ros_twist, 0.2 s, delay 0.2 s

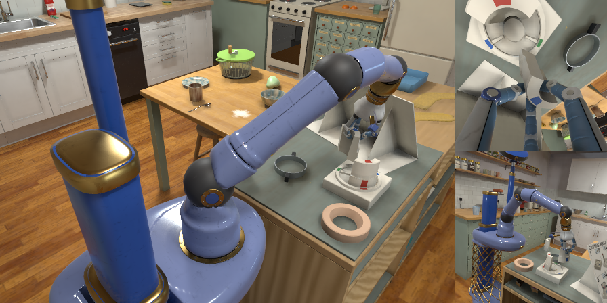R 644 -60 173, 14 27 -95, -9 96 26, 20, tips 0 -17 146, 19 10 147, -14 8 145. Base. Camera -309 -431 716, 59 60 -55, 71 -71 -1

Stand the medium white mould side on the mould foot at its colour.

twist: {linear: {x: 0.003, y: -0.160, z: -0.020}, angular: {x: 0.04, y: -0.01, z: -0.02}}
gripper: {position: 0.005}
thumb: {thumb_x: 0.000, thumb_y: 0.000, thumb_z: 0.000}
index: {index_x: 0.000, index_y: 0.000, index_z: 0.000}
middle: {middle_x: 0.000, middle_y: 0.000, middle_z: 0.000}
cmd_vel: {linear: {x: 0.000, y: 0.000}, angular: {z: 0.00}}
